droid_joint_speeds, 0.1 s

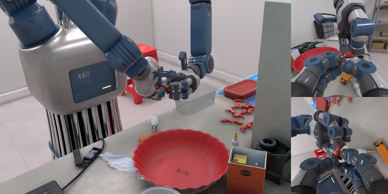R joints 0 67 7 80 22 53 53, 483 55 152, -30 66 -69, 35 -59 -73, 0, tips 0 -13 107, 15 11 113, -15 5 109. L joints 34 72 9 92 -109 -64 101, 505 91 134, 35 -94 -4, -94 -35 -1, 0, tips 0 9 107, 16 -6 110, -15 -5 110. Torso joints 235. Camera 1147 -444 519, -74 51 -43, 59 80 -7

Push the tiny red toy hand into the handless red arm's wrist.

[0.00, 0.00, 0.00, 0.00, 0.00, 0.00, 0.00, 1.00, 0.000, 0.000, 0.000, 0.000, 0.000, 0.000, 0.000, 0.000, 0.000, -0.01, 0.01, 0.00, -0.01, 0.00, 0.00, 0.00, 1.00, 0.000, 0.000, 0.000, 0.000, 0.000, 0.000, 0.000, 0.000, 0.000, 0.000]
